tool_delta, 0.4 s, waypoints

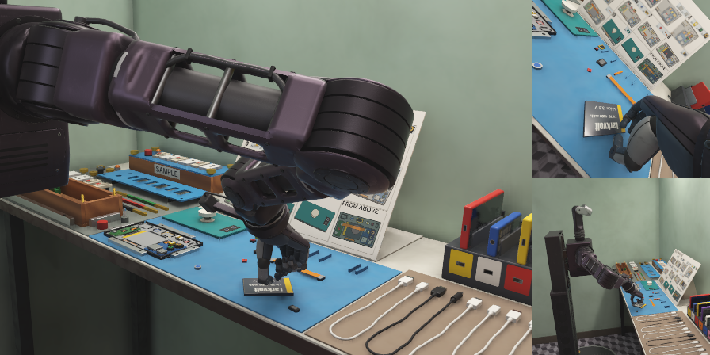R 23 363 790, -4 100 -5, 57 6 82, 5, tips 15 26 90, 15 52 92, 5 36 62, -8 34 55, -17 33 50. Base. Camera 387, 1 24 97, 100 -3 0

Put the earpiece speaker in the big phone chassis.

R451484508493501529500t500500499i500500500m500500500r500500499l500500500 B500500500
